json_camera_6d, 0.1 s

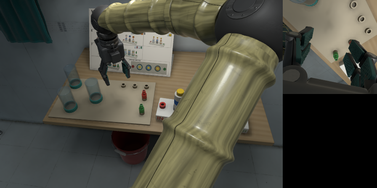R -98 -72 848, 6 70 72, 89 -36 27, 72. Base. Camera 722, -6 -70 -72
{"arm": {"position": [-0.098, -0.072, 0.848], "rotation": [-0.442, -0.622, 0.646, 0.894, -0.358, 0.268], "gripper": 0.072}, "base": [0.000, 0.000, 0.000]}

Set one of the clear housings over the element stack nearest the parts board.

{"arm": {"position": [-0.149, -0.078, 0.861], "rotation": [-0.443, -0.625, 0.643, 0.894, -0.356, 0.271], "gripper": 0.072}, "base": [0.000, 0.000, 0.000]}
